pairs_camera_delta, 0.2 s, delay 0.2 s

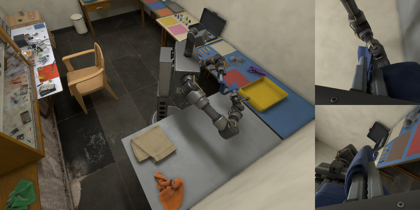R 677 -150 1335, 13 -84 52, 66 47 59, 4. L 553 -209 1315, -19 81 -55, 25 59 77, 4. Base. Camera 2038, 1 -56 -83

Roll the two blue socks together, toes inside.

R: position x=+1 y=-2 z=-4 rotation rx=+3.9 ry=-13.3 rz=+10.7 | L: position x=+1 y=+5 z=+5 rotation rx=-0.7 ry=+3.1 rz=-2.1 grip=-1 | base forward=+0 left=+0 turn_left=+0.0
